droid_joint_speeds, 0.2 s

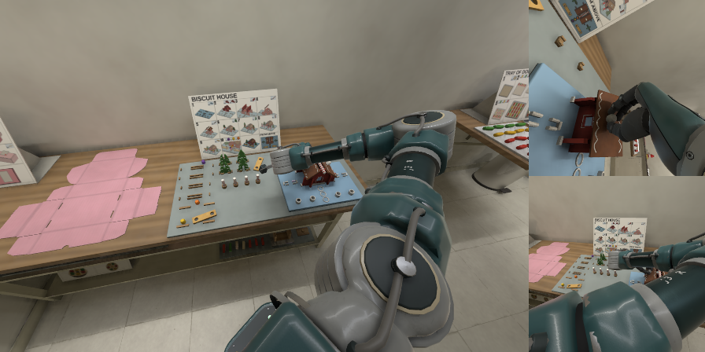R joints 92 85 -121 117 22 -97 81, 370 -536 125, -33 -56 -76, 68 -70 22, 9, tips 15 31 125, 25 57 127, 6 53 125, -10 42 58, -22 41 53. Torso joints 713. Base. Head -43 49. Camera 109 -59 632, 48 -45 -75, -68 -73 0

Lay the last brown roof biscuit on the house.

[-0.04, 0.01, -0.02, -0.03, -0.03, 0.05, 0.03, 1.00, 0.000, 0.000, 0.000, 0.000, 0.000, 0.000, 0.000, 0.000, 0.000, 0.000, 0.000, 0.000, 0.000, 0.000, 0.000, 0.000, 0.000, 0.000, 0.00, 0.00, 0.00]
